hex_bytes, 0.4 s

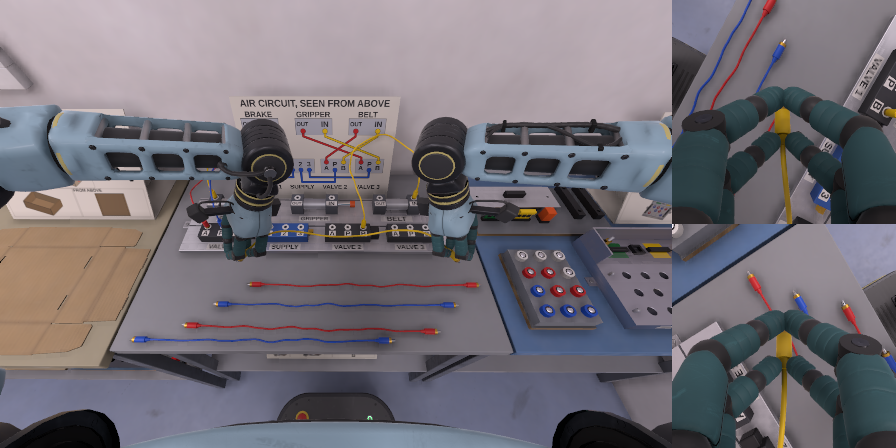R 230 427 260, 40 90 -15, -51 8 -86, 0, tips 19 -5 132, 19 6 133, -19 9 132, -19 -9 132. L -182 428 263, -40 91 -13, -48 -9 87, 0, tips 19 6 131, 19 -6 132, -19 -10 132, -19 9 132. Base. Head 0 53. Camera 625, 0 80 60, 100 0 0

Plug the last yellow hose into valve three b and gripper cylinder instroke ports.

83A85E72161E4CEC2AFFF8008008008008008008008008008008008006B06996789F24EE39BFFF800800800800800800800800800800800800800800800800800
